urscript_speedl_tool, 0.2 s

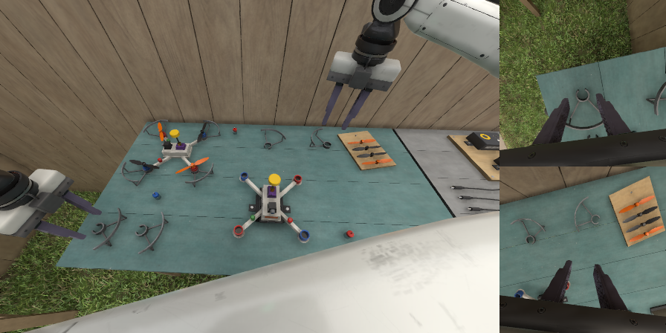R 250 314 395, 0 100 0, 91 0 -41, 44. L -446 458 146, 1 100 0, 11 0 99, 55. Base. Camera 514, 0 80 60, 100 0 0

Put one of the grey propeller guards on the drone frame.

speedl(in_tool([0.000, 0.000, 0.000, 0.00, 0.00, 0.00]), a=5) # right
rq_move(167) # right
speedl(in_tool([0.004, 0.002, 0.007, 0.00, 0.00, 0.00]), a=5) # left
rq_move(146) # left
set_base([0.000, 0.000, 0.00])
